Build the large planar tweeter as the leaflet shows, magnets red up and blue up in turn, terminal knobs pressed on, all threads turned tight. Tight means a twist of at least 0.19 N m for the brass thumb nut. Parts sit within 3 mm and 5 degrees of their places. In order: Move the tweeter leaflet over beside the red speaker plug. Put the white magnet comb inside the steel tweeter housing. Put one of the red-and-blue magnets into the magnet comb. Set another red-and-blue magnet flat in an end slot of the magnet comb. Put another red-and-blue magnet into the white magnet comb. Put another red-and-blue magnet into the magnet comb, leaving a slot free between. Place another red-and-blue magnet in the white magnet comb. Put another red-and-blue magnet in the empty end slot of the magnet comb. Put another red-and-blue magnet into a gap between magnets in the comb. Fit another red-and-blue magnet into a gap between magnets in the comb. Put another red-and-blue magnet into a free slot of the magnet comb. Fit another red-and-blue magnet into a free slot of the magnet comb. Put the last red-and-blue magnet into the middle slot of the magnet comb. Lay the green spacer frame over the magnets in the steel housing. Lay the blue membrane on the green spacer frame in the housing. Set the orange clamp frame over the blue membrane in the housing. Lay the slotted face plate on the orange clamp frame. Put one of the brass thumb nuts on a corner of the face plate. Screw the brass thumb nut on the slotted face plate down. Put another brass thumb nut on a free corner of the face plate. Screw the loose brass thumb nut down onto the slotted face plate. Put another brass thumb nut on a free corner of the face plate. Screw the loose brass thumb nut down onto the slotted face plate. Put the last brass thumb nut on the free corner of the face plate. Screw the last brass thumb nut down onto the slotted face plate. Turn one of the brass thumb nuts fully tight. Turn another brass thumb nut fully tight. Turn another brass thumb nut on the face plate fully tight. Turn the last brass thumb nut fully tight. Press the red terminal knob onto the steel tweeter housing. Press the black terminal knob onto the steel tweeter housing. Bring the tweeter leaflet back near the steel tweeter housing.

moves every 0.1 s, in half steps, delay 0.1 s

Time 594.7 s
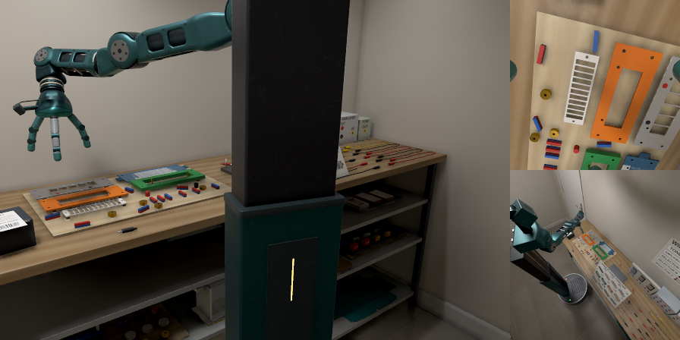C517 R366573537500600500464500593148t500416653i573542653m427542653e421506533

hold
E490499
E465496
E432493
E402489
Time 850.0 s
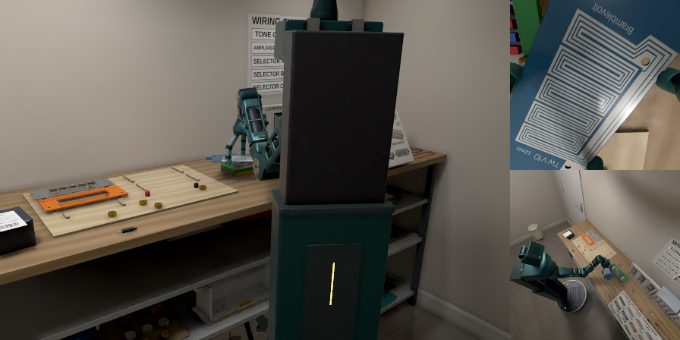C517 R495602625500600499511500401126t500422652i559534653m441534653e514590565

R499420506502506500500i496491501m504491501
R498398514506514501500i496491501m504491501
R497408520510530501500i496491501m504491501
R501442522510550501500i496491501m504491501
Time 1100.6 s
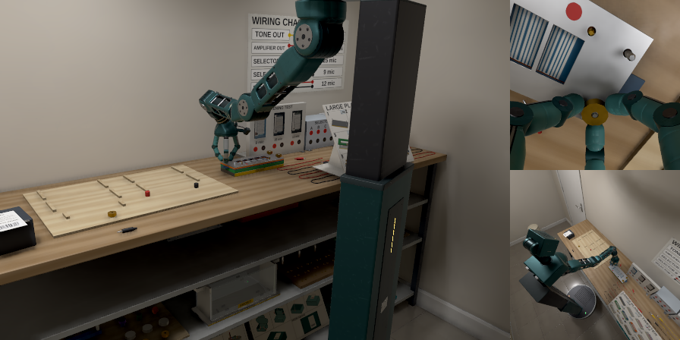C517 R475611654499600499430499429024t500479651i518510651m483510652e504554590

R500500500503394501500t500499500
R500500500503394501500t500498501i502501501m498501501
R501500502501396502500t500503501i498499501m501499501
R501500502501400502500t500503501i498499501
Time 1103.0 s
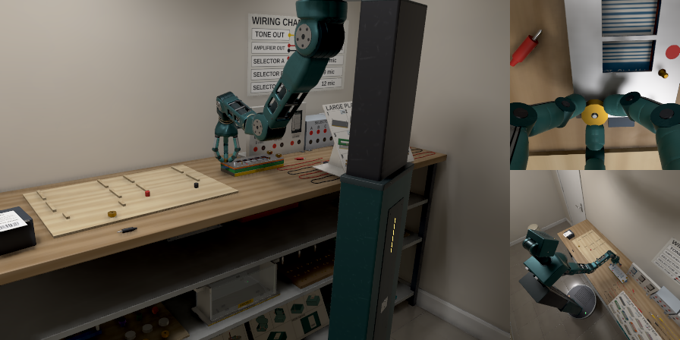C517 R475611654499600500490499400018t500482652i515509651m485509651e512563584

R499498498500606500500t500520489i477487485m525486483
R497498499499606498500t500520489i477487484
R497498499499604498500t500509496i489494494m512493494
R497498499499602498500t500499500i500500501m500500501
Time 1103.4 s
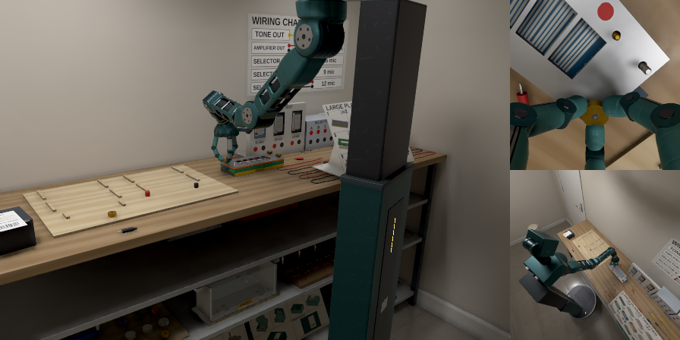C517 R475611654499600500422499437018t500483651i515509651m485509651e503552591

R497498499499542498500t500499500i501501500m499501500
R498498501499460498500t500499500i501501500m498501500
R499500498500410500500t500498499i501501499m498501499
R501500497500396500500m498501500
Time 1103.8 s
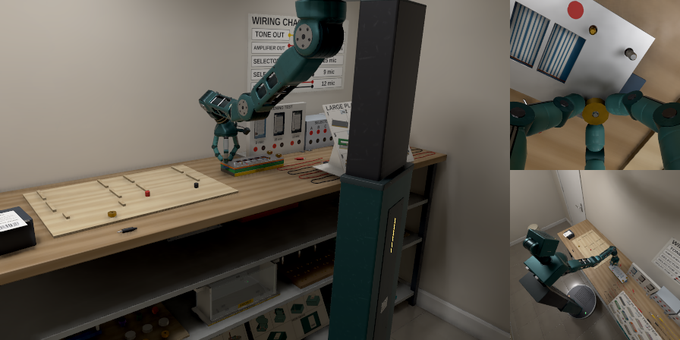C517 R475611654499600499424499435023t500480652i517510652m483510652e502550592

R503500498500396500500t500498500i501501500
R503500501501396502500t500498501i502501501m499501501
R501500502501396502500t500502501i498499501m502499501
R500500500500398500500t500503501i498499501
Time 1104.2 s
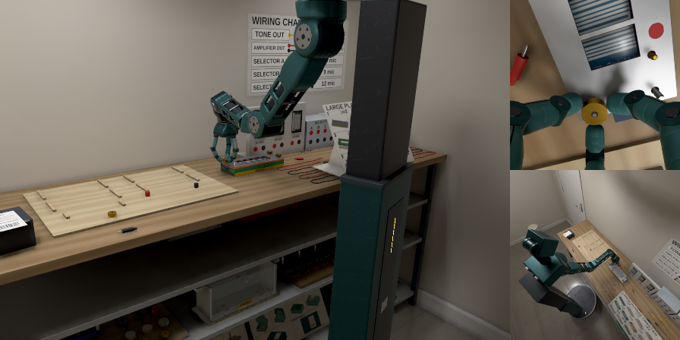C517 R475611654500600499502499400026t500478652i519511652m482511652e513563583

R503500501503428501500t500504500i497498500m503498500
R501500502503468501500t500507497i491495495m509495495
Rt500518490i476486485m523487485
R500500500t500518490i477487485m523487484
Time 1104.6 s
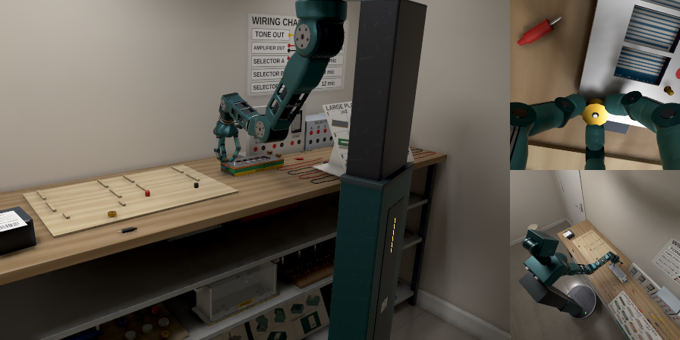C517 R475611654500600500535500406019t500482651i516509651m485509651e516565583

R500498500498502501500i477487485m523487484
R499498498498532501500t500517491i477487485m524486484
R499498498500574500500t500518490i476487484m525486483
R499498498500598500500i476486483m526485482
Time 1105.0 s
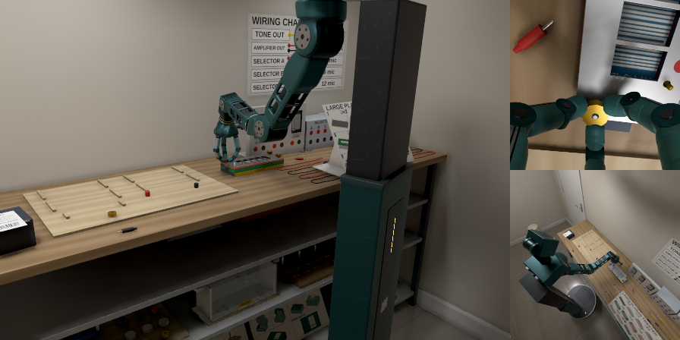C517 R475611654499600499509500400017t500483651i515509651m485509651e514564583

R499498498500604500500t500521488i472484480m529483479
R499498498499606498500t500524485i469482476m532481475
R497498499499606498500t500526483i467481473m534480471
R497498499499604498500
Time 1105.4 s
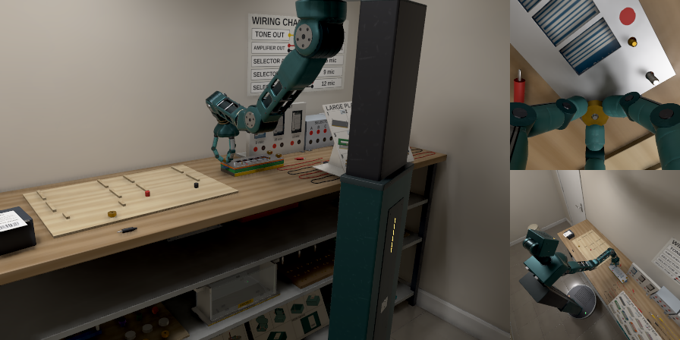C517 R475611654499600499436499423017t500484650i515508651m485509651e505555589

R497496499501604497500t500524485i469483476m532481474
R498496501501574497500t500511495i485491492m516491491
R498496501501532497500t500499500i500500501m500500501
R498496501500508500500t500499500i501500500m499500500
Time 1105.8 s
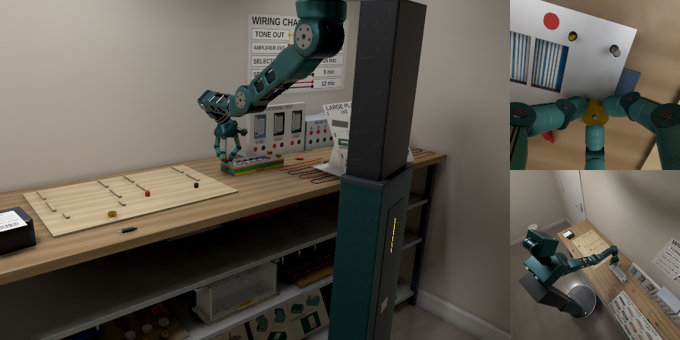C517 R475611654500600500407500464018t500483651i515509651m485509651e499544596

Rt500499499i501500499m499501499
Rt500499499i501500499m499501499
hold
Ri500500499
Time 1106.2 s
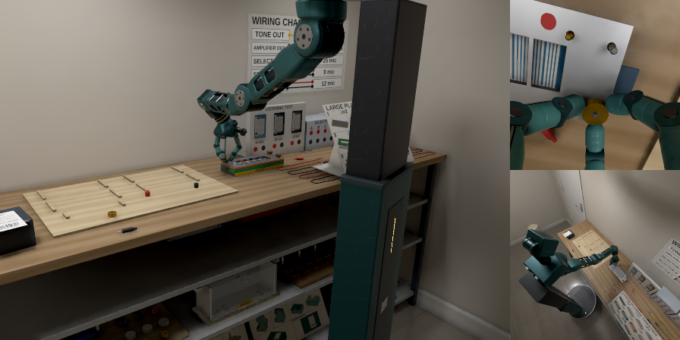C517 R475611654499600500406499466024t500480650i518510651m483510651e499543597

hold
hold
R491480487500492500500t500498500i501501499m498501500
R480460467500482500500i501501500
R461466435500464500500m497501500
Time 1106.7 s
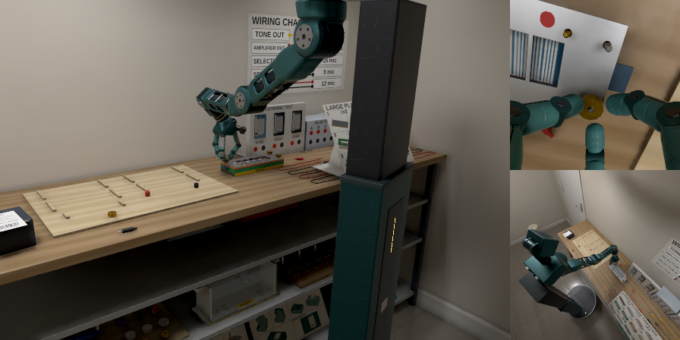C517 R473606651499600500408499460026t500478650i518511650m482511651e499547593

R444482407500448500500t500498501i503502501m497502501
R437494393499442498500t500497501i503502501m497502501
R434498392499440498500t500497501i503502501
R434500395500438500500t500498501i502501501m498501501
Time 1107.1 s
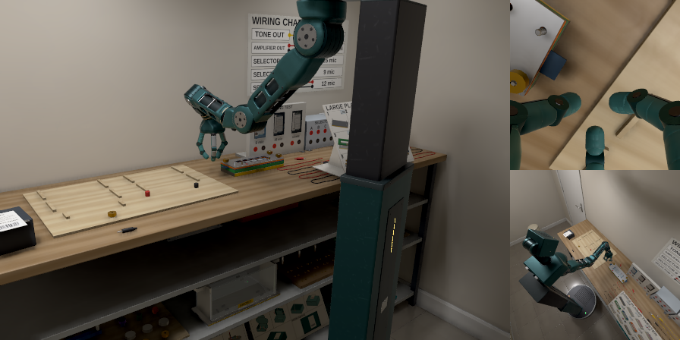C517 R460604630500600500432500426033t500475651i521512651m479512652e498559576

R437500396500438500500
R437500396498440501500t500499501
R435500397498442501500
R435500397500440500500
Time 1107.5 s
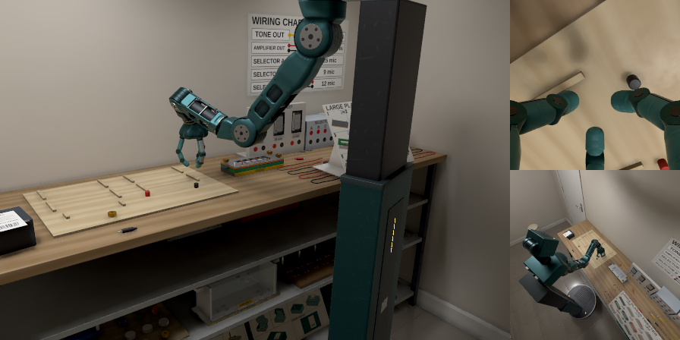C517 R446604607500600500472500404035t500474652i522513652m478513652e498565562

R434500395500440500500
R434500395498440501500
R437500396498440501500
R438500397498440501500
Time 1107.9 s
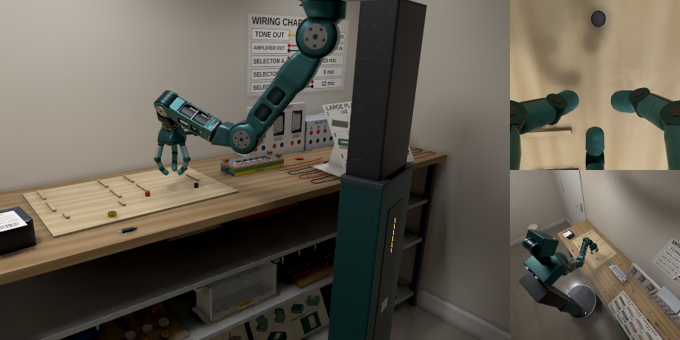C517 R431604584500600500518500402035t500474653i522513652m478513652e496566552

R435500397498440501500
R435500397498442501500
R435500397499442503500
R435500397499440503500
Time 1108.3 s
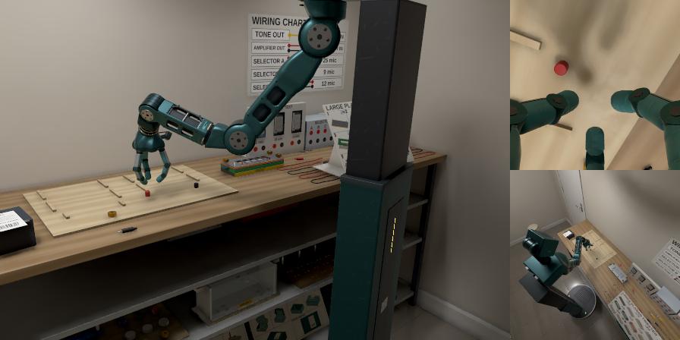C517 R417604561500600500559500419035t500474653i522513652m478513653e491564543

R435502397498440501500
R436508398498442501500
R441518405498446501500
R456530431499460503500
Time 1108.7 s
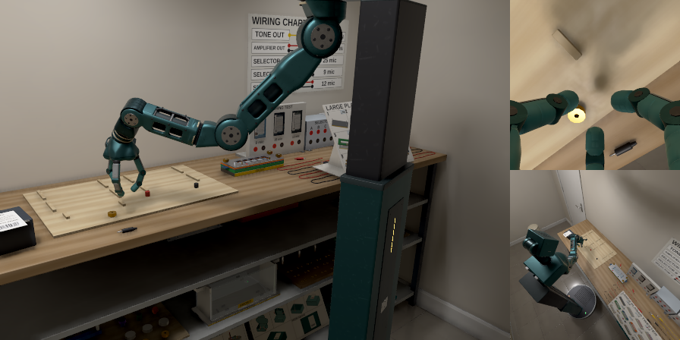C517 R404606539501600500588500453035t500474653i522513652m478513653e484558536

R472534459499476503500
R489522483498488501500
R498508497
hold
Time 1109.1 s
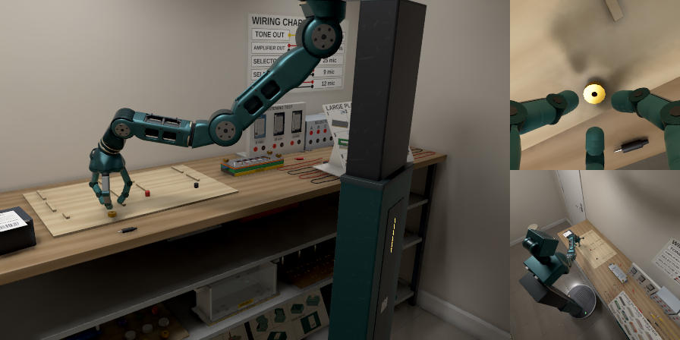C517 R400611533500600500593500464035t500474653i522513652m478513653e482556534

hold
hold
hold
R499518503
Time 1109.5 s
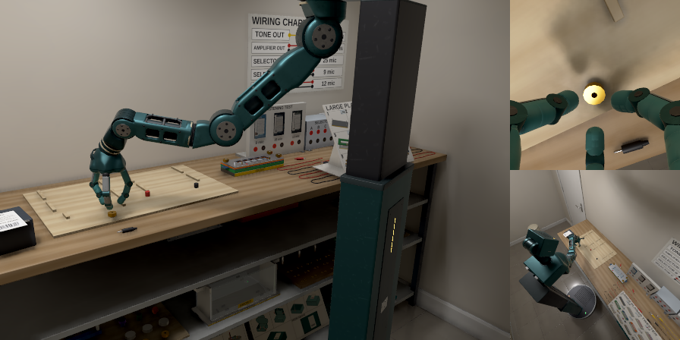C517 R400611533500600500593500463035t500474653i522513652m478513653e482556534

R499534506
R498538504
R498532501
R500520500
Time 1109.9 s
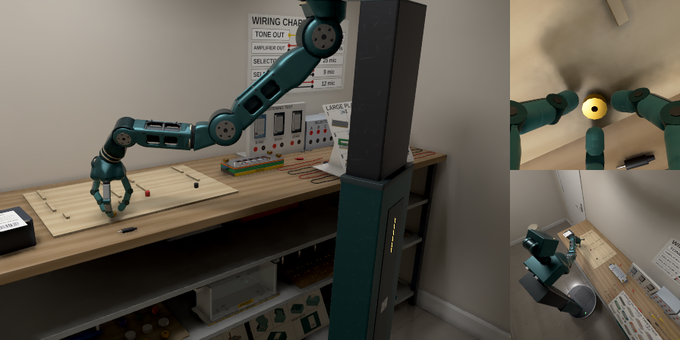C517 R400618534500600500593500463035t500474653i522513652m478513653e482555534

hold
hold
Rt500503500i499499501m502499500
Rt500509500i494496501m507496500
Rt500511500i490494500m510494500
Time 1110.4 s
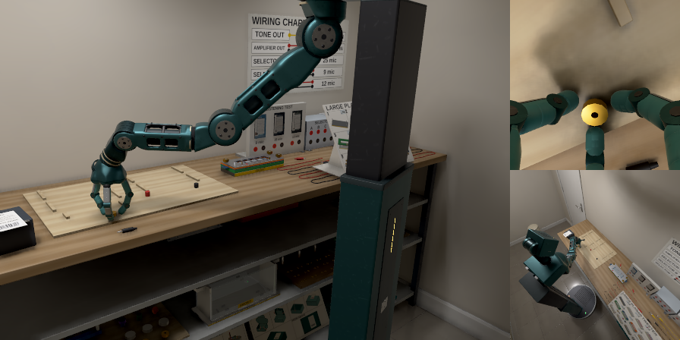C517 R400619534500600500593500463033t500476653i522513653m478512653e482555534

Rt500504499i495497498m505497498
Rt500507497i490494495m510494495
Rt500510494i486492492m514492492
Rt500511495
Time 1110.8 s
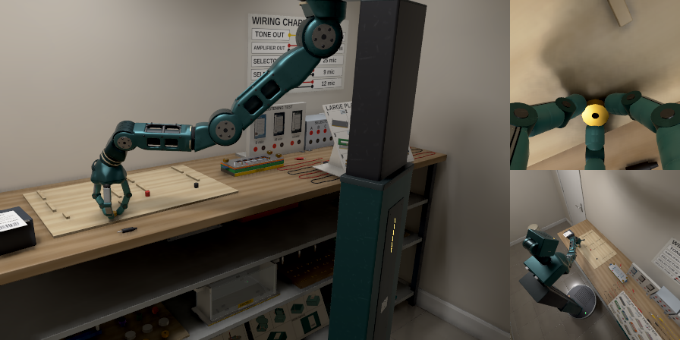C517 R400619534500600500593500463020t500482652i516509652m484509652e482555534

Ri488493494
Rt500509496
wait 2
R500468500
R504438507500502500500
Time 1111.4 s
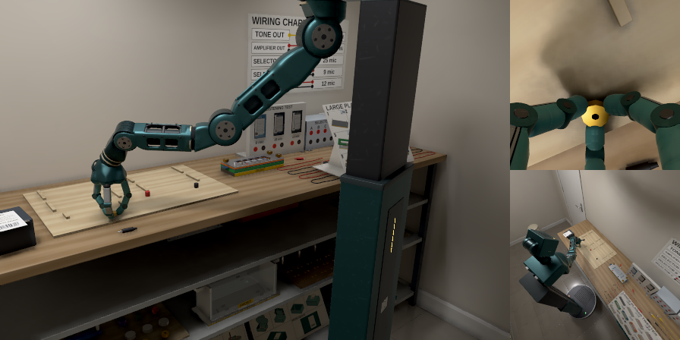C517 R400619534500600500593500463019t500483652i516509652m484509652e482555534

R527430533500508500500
R551438562502516499500
R566456583500520500500
R574476595499522498500
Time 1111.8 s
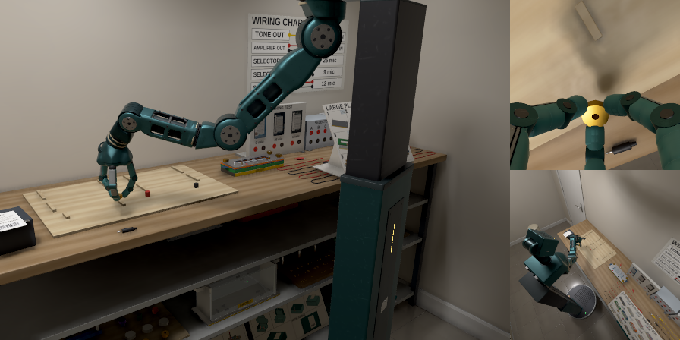C517 R407604543499600500590501456019t500483652i516509652m484509652e489562539

R577492600501524497500
R576498598501524497500
R575502597501524497500
R576502598501524497500
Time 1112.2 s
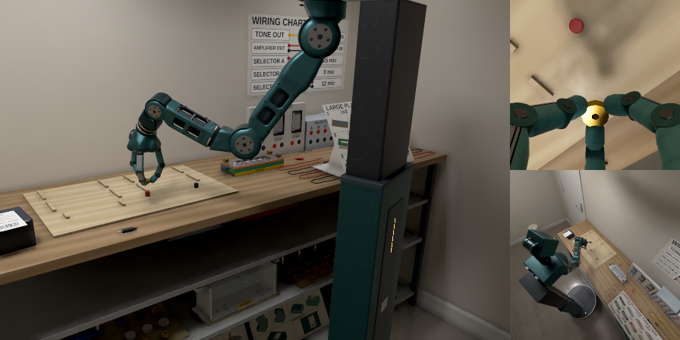C517 R423602564499600500581501441019t500483652i516509652m484509652e500570547

R576502598502524499500
R578500597500524500500
R577500595499524498500
R575500597501524497500
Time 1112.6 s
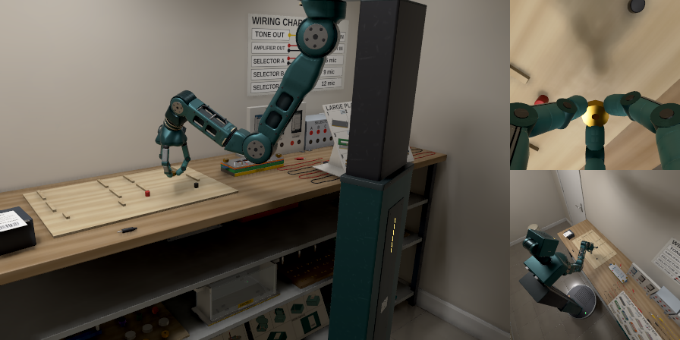C517 R440602585499600499569500427019t500483652i516509652m484509652e510574553

R574500595502522499500
R574500595502522499500
R575500597502524499500
R575500597502524499500
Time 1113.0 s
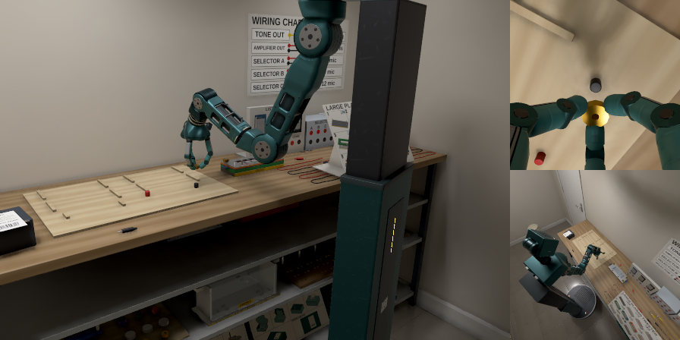C517 R456602606499600500555500416019t500483652i516509652m484509652e516575560

R577500595502524499500
R574500595500524500500
R574500595500522500500
R571500590502522499500
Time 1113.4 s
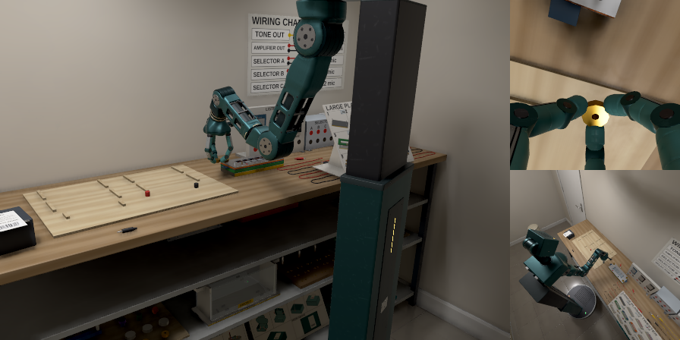C517 R473602627499600499539500408019t500483652i516509652m484509652e520573568

R557498573502518499500
R541500550502512499500
R521500527502506499500
hold
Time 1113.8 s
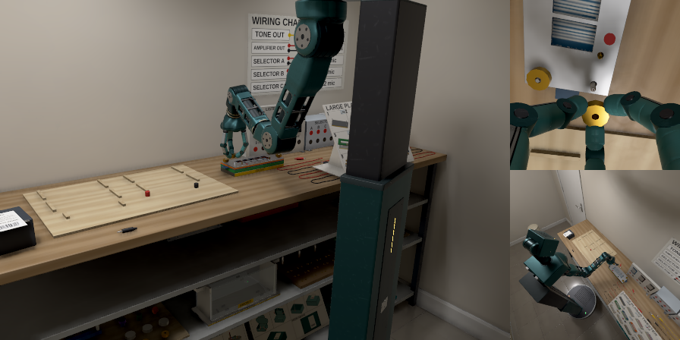C517 R484603642499600499528500404019t500483652i516509652m484509652e522572574

hold
hold
R500508500
R498518501502500499500
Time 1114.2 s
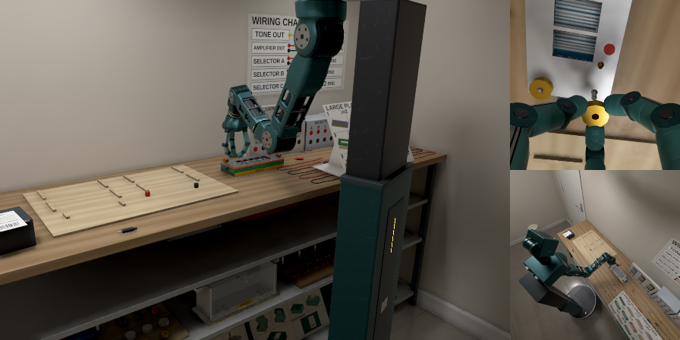C517 R484603642500600500528500404019t500483652i516509652m484509652e522572574

R500520500
R499518498
hold
R500502500
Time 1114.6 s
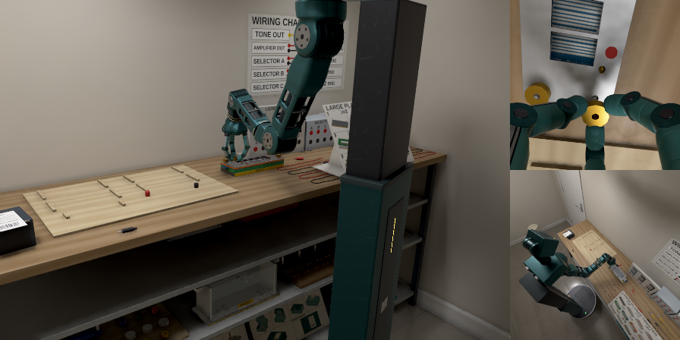C517 R484607642500600500528500404019t500483652i516509652m484509652e522572573

hold
Rm513491493
R500500500
R500504500m513491493
R498510501m513491493
R498512501m513491493
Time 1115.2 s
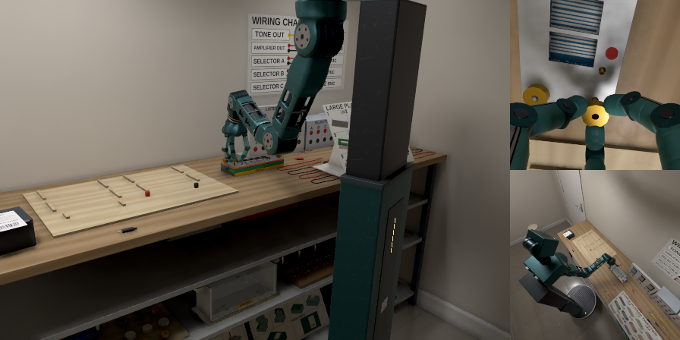C517 R484607642500600501528501404019t500483652i516509652m484509652e522572572

R500512500m513491493
R500510500m513491493
R500508500m513491493
R500506500m513491493
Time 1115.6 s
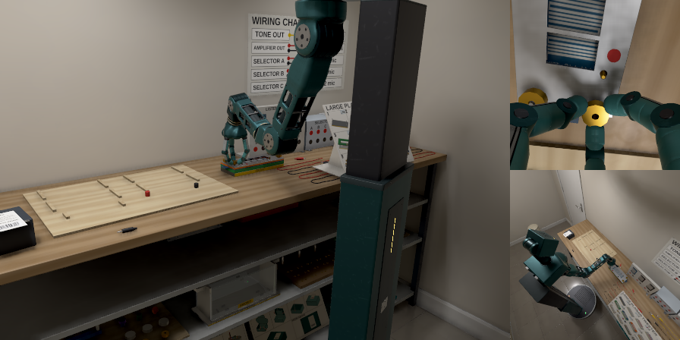C517 R484610642500600500528500404019t500483652i516509652m484509652e523573572

R500502500m513491493
Rm513491493
R500502500498500501500m513491493
Rm513491493
